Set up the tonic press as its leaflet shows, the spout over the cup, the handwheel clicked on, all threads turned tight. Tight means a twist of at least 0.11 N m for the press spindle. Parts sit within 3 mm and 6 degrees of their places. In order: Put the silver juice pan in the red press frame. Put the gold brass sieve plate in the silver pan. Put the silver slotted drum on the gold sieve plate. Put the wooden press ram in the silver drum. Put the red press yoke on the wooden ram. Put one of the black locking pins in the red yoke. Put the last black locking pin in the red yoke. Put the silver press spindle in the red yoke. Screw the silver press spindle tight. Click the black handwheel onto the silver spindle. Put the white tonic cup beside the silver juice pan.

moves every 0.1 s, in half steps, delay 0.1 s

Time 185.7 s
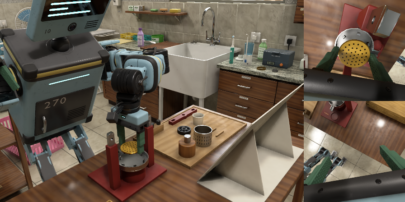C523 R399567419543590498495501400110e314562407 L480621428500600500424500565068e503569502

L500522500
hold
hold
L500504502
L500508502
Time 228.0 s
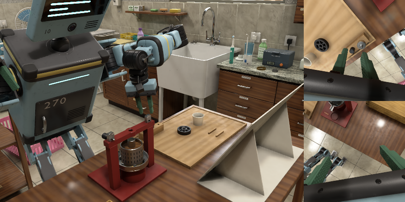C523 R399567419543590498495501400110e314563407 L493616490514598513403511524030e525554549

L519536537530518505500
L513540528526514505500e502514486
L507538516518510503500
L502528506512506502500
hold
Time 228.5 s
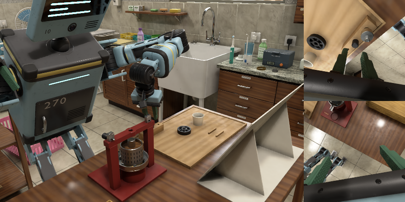C523 R399567419543590498495501400110e314563407 L496626497513594532407501536030e525558546

L500502500
L500500500
hold
L500506500
L500518500500502500500
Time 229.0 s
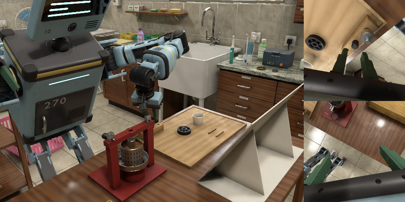C523 R399567419543590498495501400110e314563407 L496627497513594532407501536030e525558545

L502528500
L500530500
L500528500
L500524500
L500516498
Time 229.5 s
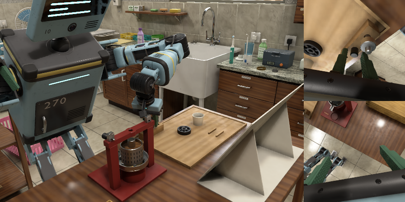C523 R399567419543590498495501400110e314563407 L496634497513594532407500537030e526563544

L500508500
L500502500
hold
L500500500500500500470
hold
hold
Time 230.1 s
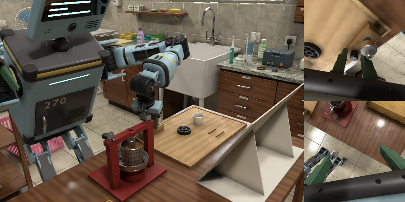C523 R399567419543590498495501400110e314563407 L496635497513594532407500537023e526563544

hold
hold
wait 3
L500480500
L500460500498500500500
L500452500496498500500
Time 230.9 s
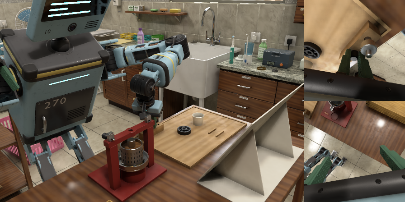C523 R399567419543590498495501400110e314563407 L496632497513594532407501537016e526561545

L500450498492496500500e497470520
L498446494484490497500
L496446488474484495500
L493454482470482495500
L493464478468482493500
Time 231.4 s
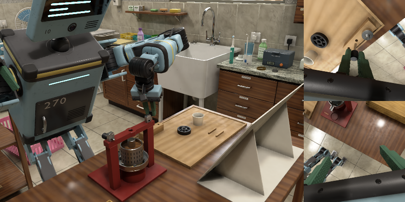C523 R399567419543590498495501400110e314563407 L495618495514597518404509528016e525554553

L491472474468482493500
L489478472468482493500
L487484470468482493500
L485486470468482493500
L485488468468482495500e496488502
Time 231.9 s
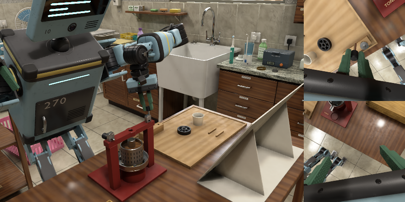C523 R399567419543590498495501400110e314563407 L492612487520598491402521506016e525552556

L487490468468482495500
L487492468468482493500
L485490468468482493500
L485490468468482493500
L487490468468482493500
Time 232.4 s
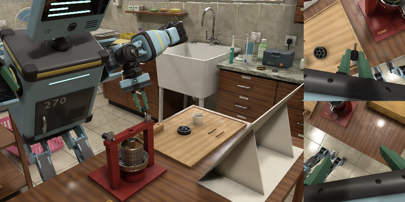C523 R399567419543590498495501400110e314562407 L488609479530589466405525482016e524550553

L487490470468482493500
L487490470468484493500
L487490470468482493500
L487490470468482493500
L485488470468482493500e482494449
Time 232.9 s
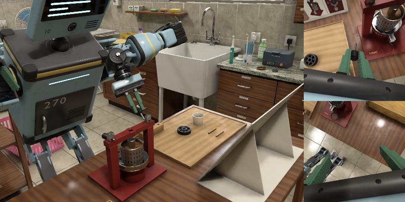C523 R399567419543590498495501400110e314562407 L485606470543573447412522459016e522550543

L485488472468482493500e478494445
L487488472468482493500
L487488472468482493500
L489488472470482493500
L493488472472482493500
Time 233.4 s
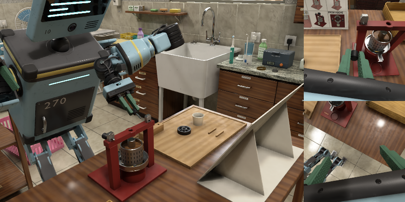C523 R399567419543590498495501400110e314563407 L481603462557551436421512439016e516550527

L499490470474484495500
L503490468476488495500
L513494468482492497500e487502480
L521498469490494498500
L515498481
